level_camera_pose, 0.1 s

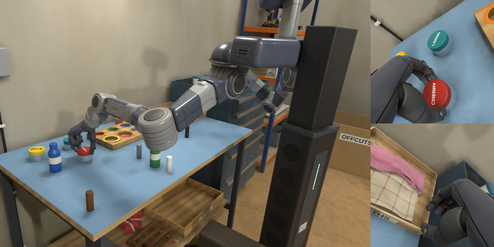R 140 334 1480, -8 99 11, -76 -13 64, 24, tips 15 27 124, 21 66 125, 4 66 125, -12 67 122, -27 69 109. L -358 459 924, 0 100 0, 93 0 -36, 47, tips 16 -16 124, 24 -78 125, 6 -78 126, -10 -42 56, -22 -42 51. Base. Camera 501, 2 33 94, 100 -7 0
R535583620492599511424487564024t500500500i500500500m500500500r500500500l500500500 L410615481500600500593500464047t500500500i500500500m500500500r500500500l500500500 B500500500

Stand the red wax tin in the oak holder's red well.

L410612481500600500593500464033t501479496i499511498m500511497
